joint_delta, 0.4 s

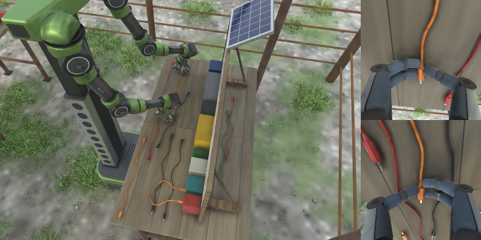R joints -38 10 62 26 -99 43, 345 44 847, 4 0 -100, 99 -12 4, 6, tips 0 -12 127, 12 11 130, -12 12 130. L joints 37 15 56 -22 -101 -35, 374 485 848, 4 0 -100, -100 1 -4, 6, tips 0 13 127, 12 -9 130, -12 -11 130. Torso joints 838. Base. Camera 612 -872 2248, -10 55 -83, 98 18 0

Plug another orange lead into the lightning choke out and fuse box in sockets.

R489486593513434546494t500508496i500494497m500492496 L490458632496412473494t500493497i500506497m500508496 B500500500
